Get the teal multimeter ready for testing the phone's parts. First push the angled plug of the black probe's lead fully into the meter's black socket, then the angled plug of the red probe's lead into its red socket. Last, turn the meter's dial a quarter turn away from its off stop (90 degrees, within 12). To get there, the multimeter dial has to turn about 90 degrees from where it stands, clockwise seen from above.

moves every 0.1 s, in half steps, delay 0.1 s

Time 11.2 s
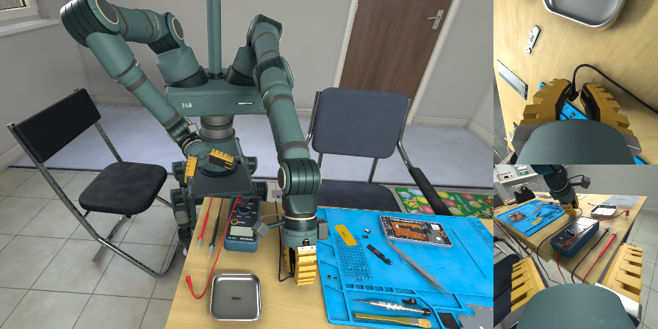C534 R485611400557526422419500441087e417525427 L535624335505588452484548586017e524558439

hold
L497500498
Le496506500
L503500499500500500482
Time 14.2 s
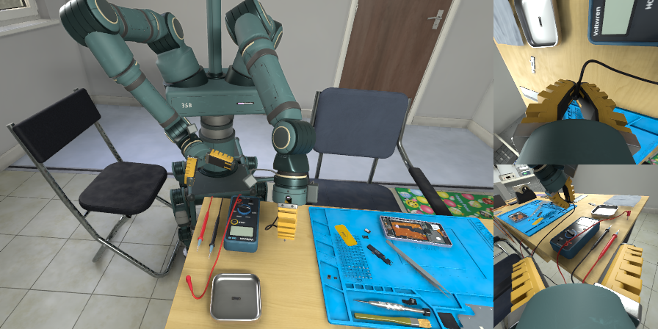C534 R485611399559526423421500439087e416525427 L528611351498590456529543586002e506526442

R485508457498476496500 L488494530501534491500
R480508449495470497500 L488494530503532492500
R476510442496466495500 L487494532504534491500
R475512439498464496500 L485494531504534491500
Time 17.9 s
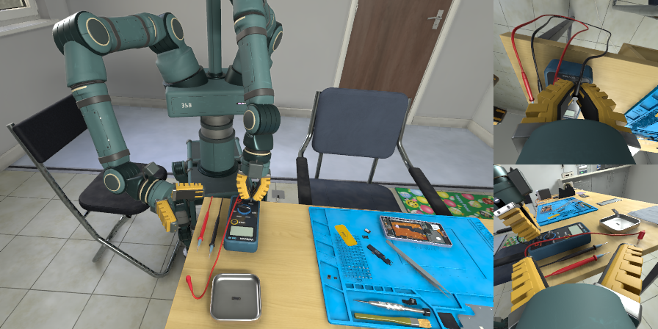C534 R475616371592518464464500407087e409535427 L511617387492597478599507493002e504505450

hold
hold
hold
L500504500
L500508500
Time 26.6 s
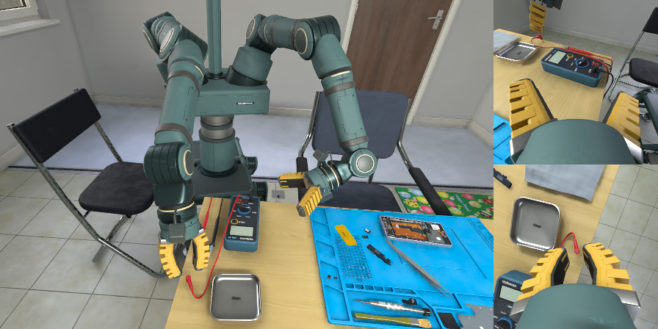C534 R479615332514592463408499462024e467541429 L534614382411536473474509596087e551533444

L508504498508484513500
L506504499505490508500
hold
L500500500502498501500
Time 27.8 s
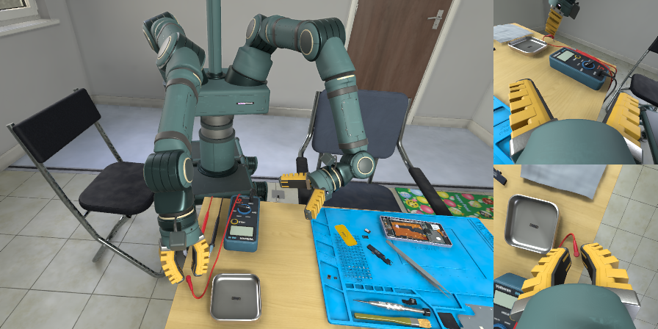C534 R479619331515592464408500461018e465545428 L536615381412531464462500593087e554534445

R502518497
R501518498
R502512497
R499506497
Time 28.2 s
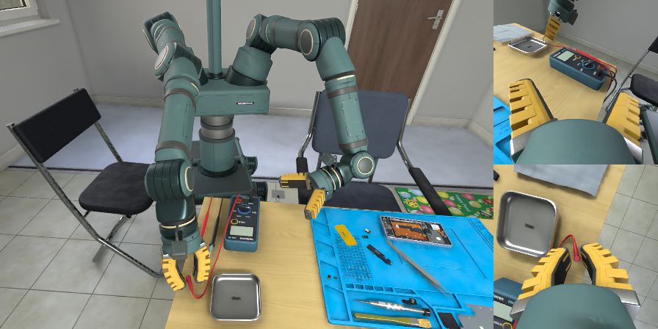C534 R480623330516592464408501461018e463551427 L536615381412531464462500593087e554534445

R498502499
hold
R500500500500500500482
hold
hold
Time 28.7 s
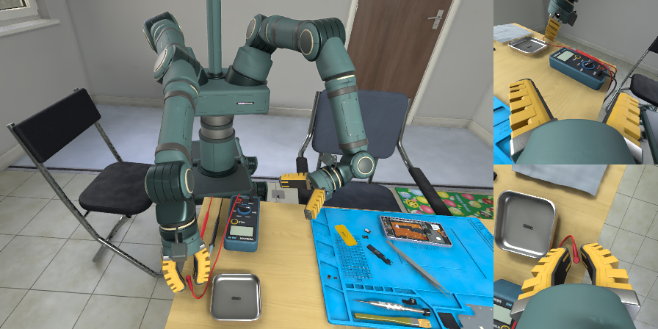C534 R480624330516592464408501461018e462552427 L536615381412531464462500593087e554534445

hold
hold
L500500500
hold
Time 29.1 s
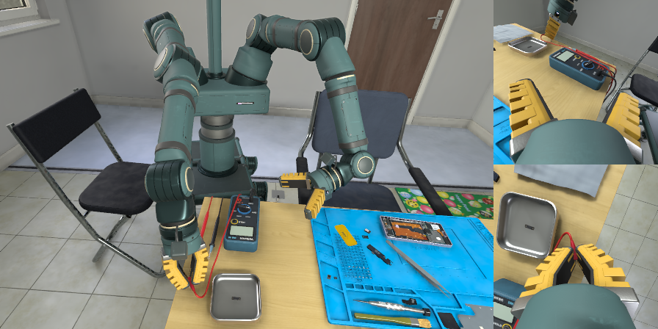C534 R480623330516592464408501461001e462552427 L536615381412531464462500593087e554534445

hold
hold
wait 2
R499504502
R499500502
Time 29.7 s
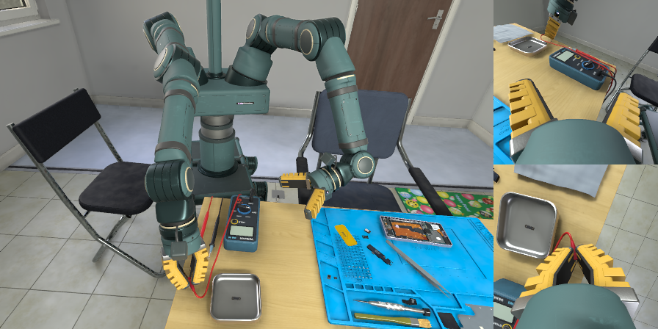C534 R480623330516592464408501461001e462552427 L536615381412531464462500593087e554534445

R498492506
R500486512
R502484518
R502488523
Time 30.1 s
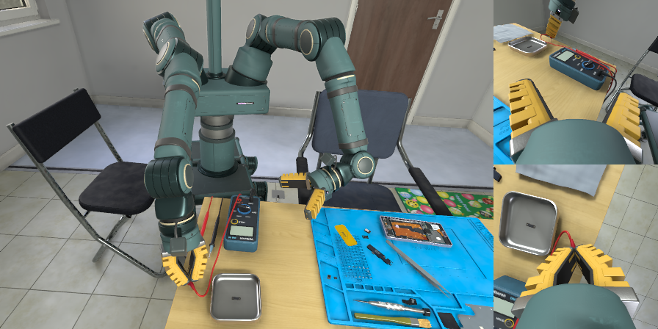C534 R479621331516592464408501461000e465547428 L536615381412531464462500593087e554534445

R501488520
R501492513
R500498504
hold
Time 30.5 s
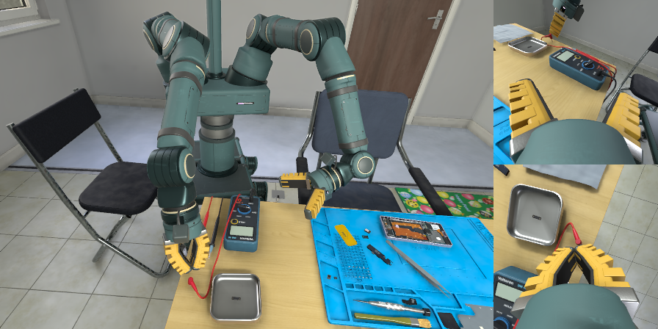C534 R480619335516592464408501461000e469539430 L536615381412531464462500593087e554534445

R500500500
R500500500500500500516
R501500498500498500500
R499500497500496500500
R497500493500492500500
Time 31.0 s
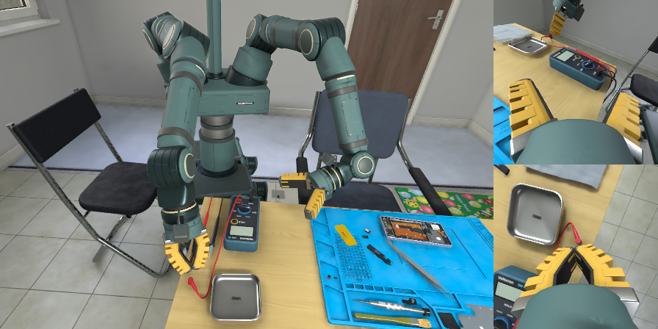C534 R480619335516592464408501461000e468539430 L536615381412531464462500593087e554534445

R497500491500488500500
R498500489500486500500
R498500489499486502500
R499504490499488502500
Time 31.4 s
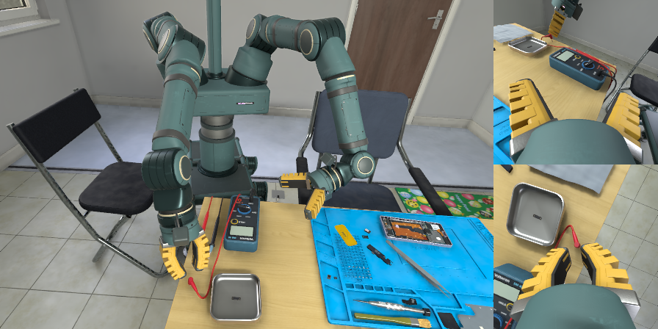C534 R479618333519592465412501453018e465541428 L536615381412531464462500593087e554534445

R501510491500492500500
R503514492500496500500
R503518492
R504518493
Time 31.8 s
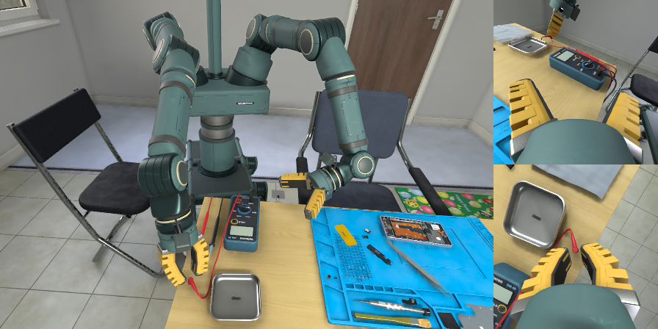C534 R479620331520592467415500448018e462547427 L536615381412531464462500593087e554534445

R504518493
R503514495
R502510497
hold
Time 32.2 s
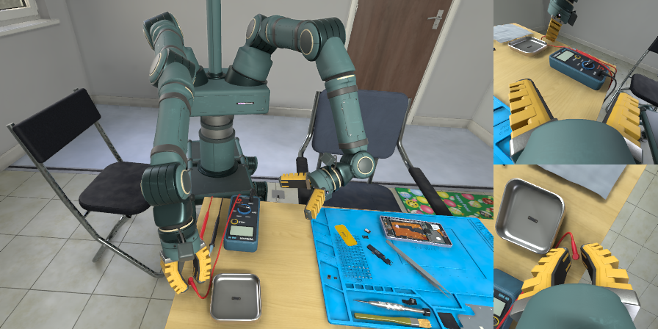C534 R480624330520592467415500448018e459554427 L536615381412531464462500593087e554534445

hold
R500500500500500500488
hold
hold
hold
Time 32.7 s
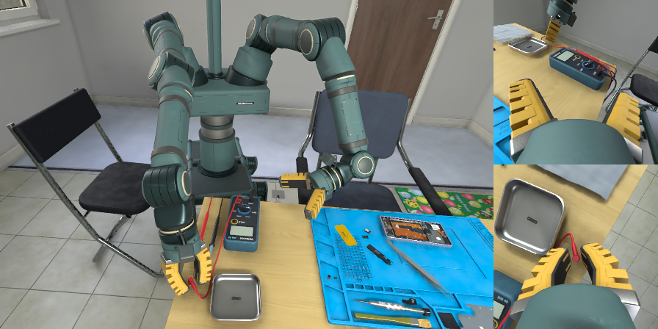C534 R481624330520592466415500448018e458556427 L536615381412531464462500593087e554534445

hold
hold
hold
hold
hold
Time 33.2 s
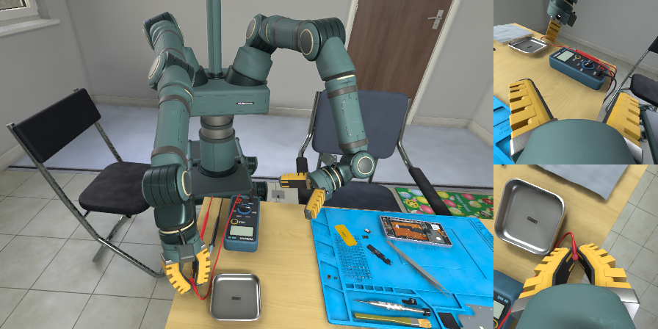C534 R481624330520592466415500448006e458556427 L536615381412531464462500593087e554534445

hold
R498500499500500500505
hold
hold
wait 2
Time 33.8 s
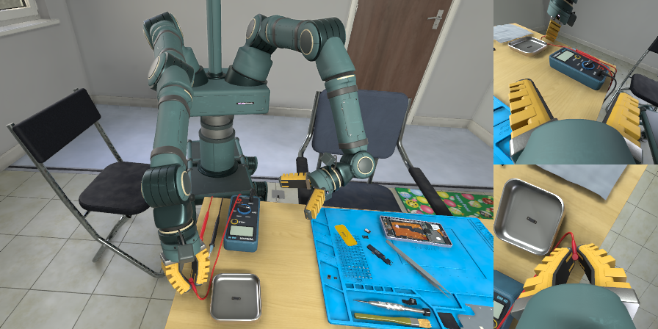C534 R480624330520592466415500448011e458556427 L536615381412531464462500593087e554534445

hold
hold
hold
R501498498498498499500
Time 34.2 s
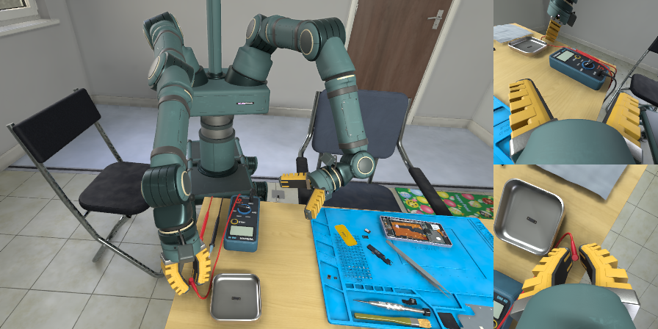C534 R480624330520592466415500448013e458556427 L536615381412531464462500593087e554534445

R505494492498496499500
R508492491498496499500
hold
hold
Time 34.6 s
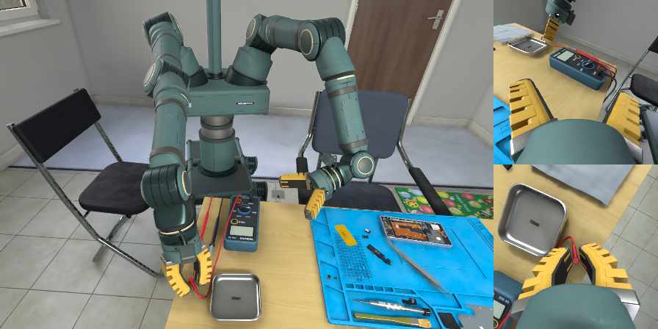C534 R481623329522591466416499446013e455560426 L536615381412531464462500593087e554534445

R500500500500500500493
hold
hold
hold
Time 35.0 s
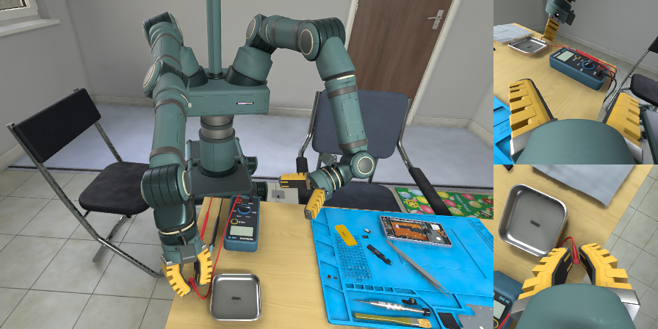C534 R481624329522591466416499446013e454561426 L536615381412531464462500593087e554534445

hold
hold
hold
hold
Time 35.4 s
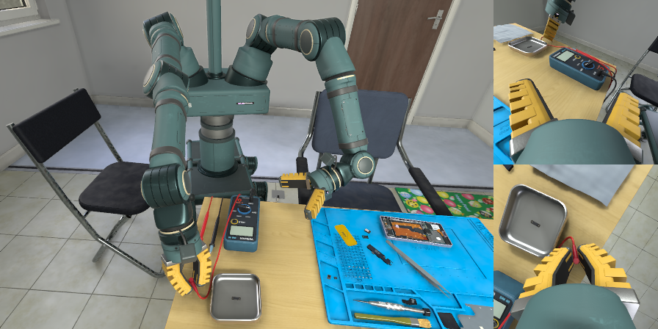C534 R481623329522591466416499446008e454561426 L536615381412531464462500593087e554534445

hold
hold
R500494500
R499488502
R498476506500498500500
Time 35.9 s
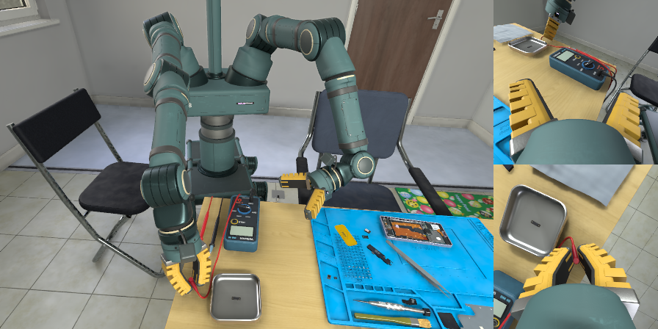C534 R481623329522592466416500446008e455560426 L536615381412531464462500593087e554534445

R498470511500496500500
R499470516499490497500
R502478523499482497500
R508484529499474497500
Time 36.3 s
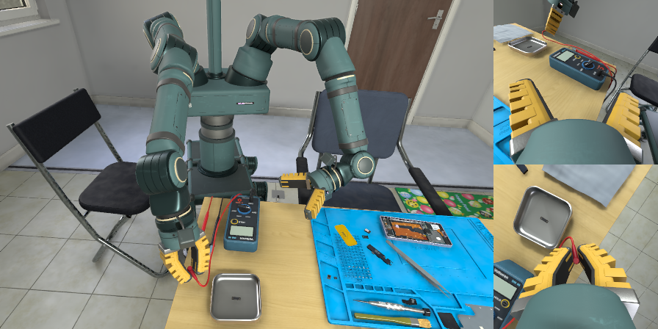C534 R481617331525591467419500441008e461546427 L536615381412531464462500593087e554534445

R509490534500468496500
R510492535500464496500
R509494537499464494500
R510494535499466494500
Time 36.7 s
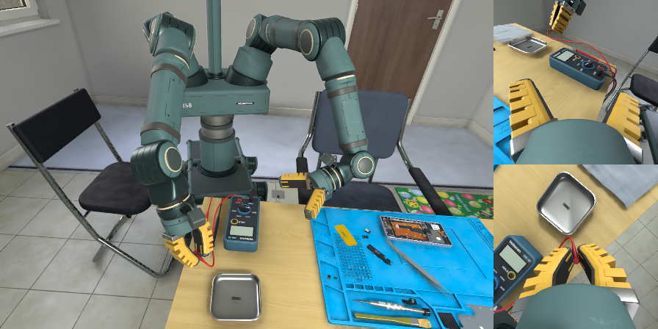C534 R483615339535590474436502423008e461534427 L536615381412531464462500593087e554534445

R510494535502464494500
R509494534500466496500
R508494536500466496500e494482501
R510492535499464494500
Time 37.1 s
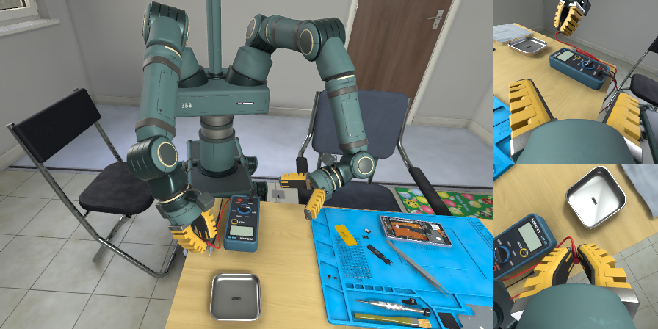C534 R485613347544588484459504409008e458528428 L536615381412531464462500593087e554534445

R510494535499464494500
R509494534502464494500
R509494534502464494500
R509494534499466494500
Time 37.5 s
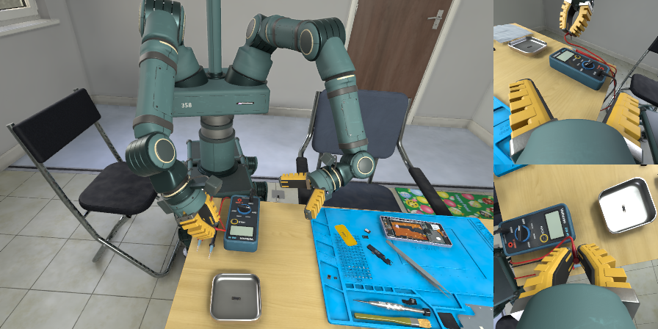C534 R487612355551586497485505401008e456525428 L536615381412531464462500593087e554534445

R508494536499466494500
R509492534500466496500
R509494534500466496500
R510494535500466496500
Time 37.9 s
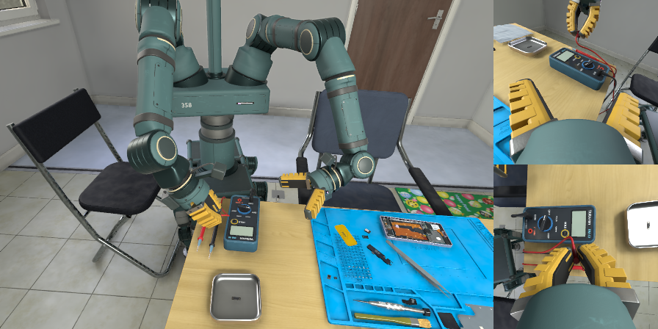C534 R489610362553584510512504401008e455523428 L536615381412531464462500593087e554534445

R509494537500466496500
R510494535499464494500
R510494535499464494500
R510494535500464496500
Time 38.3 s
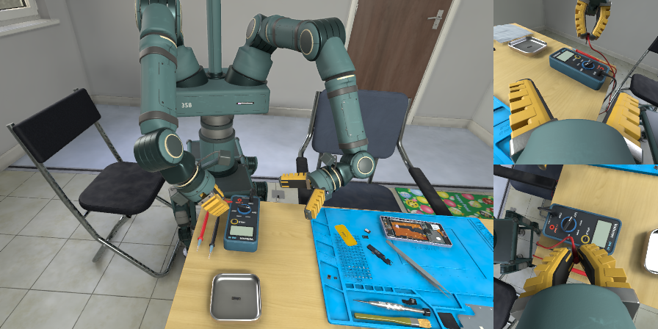C534 R491609370552582523538502407008e455522428 L536615381412531464462500593087e554534445

R509494537500464496500
R509494534500466496500
R508496532499468494500
R507502526500474496500
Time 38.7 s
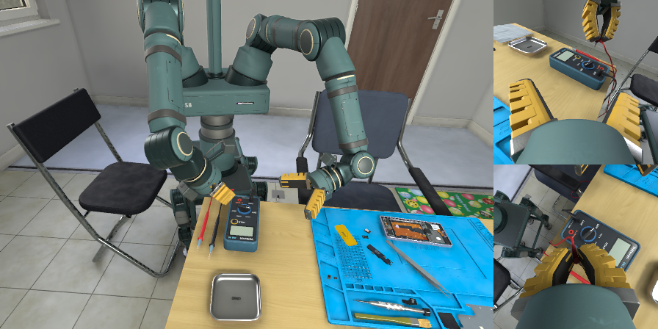C534 R493608378547581536561500420008e456521429 L536615381412531464462500593087e554534445

R506508520502482497500
R504510512501488498500
R501510503
R500506500
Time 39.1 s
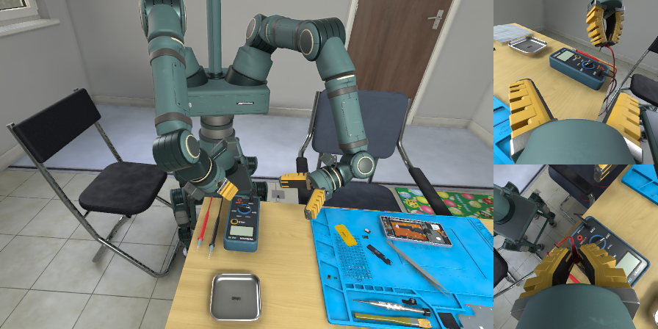C534 R494609382544580542570499429008e457522429 L536615381412531464462500593087e554534445

R500504500
hold
hold
hold
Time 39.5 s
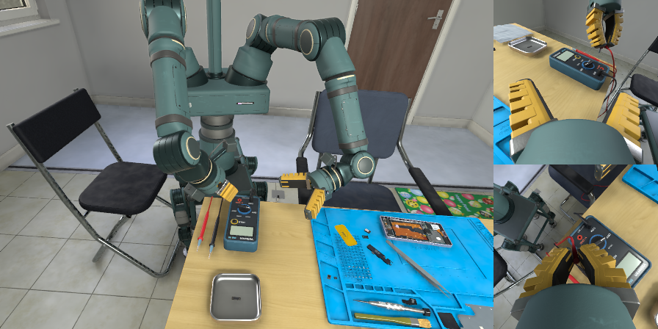C534 R494610382544579542570499429008e457523429 L536615381412531464462500593087e554534445

hold
hold
R505502503
R513504509
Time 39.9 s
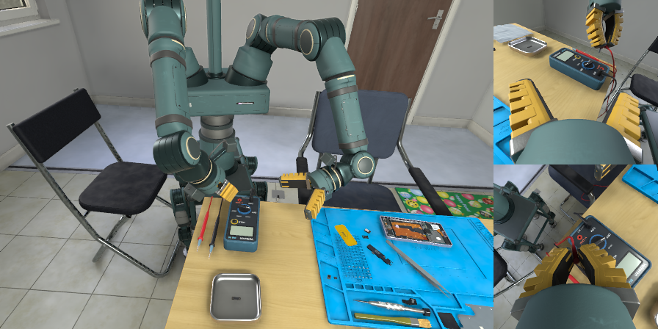C534 R494610382544580542570499428008e457523429 L536615381412531464462500593087e554534445

R525506516e520496506
R534508522501500498500e526498507
R535508523503500499500e520500506
R529510518e514502504
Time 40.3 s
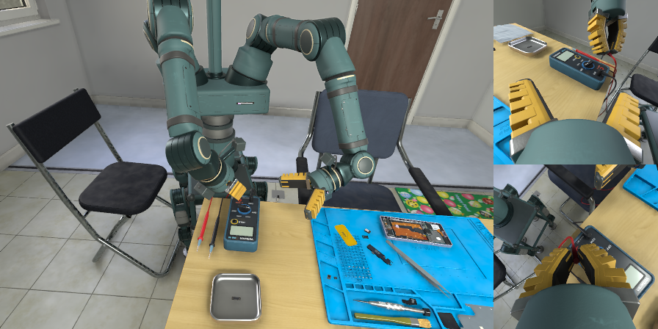C534 R500612386544579543570499429008e461522430 L536615381412531464462500593087e554534445

R517510511
R510510507
R503510502501500498500
R502512501
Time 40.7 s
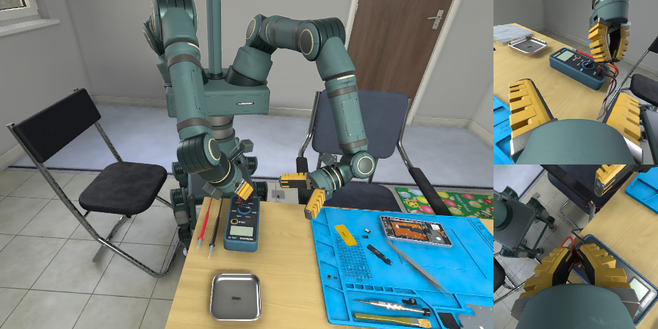C534 R504614388544579543570500429008e463523430 L536615381412531464462500593087e554534445

R500508500
R500506500
hold
hold
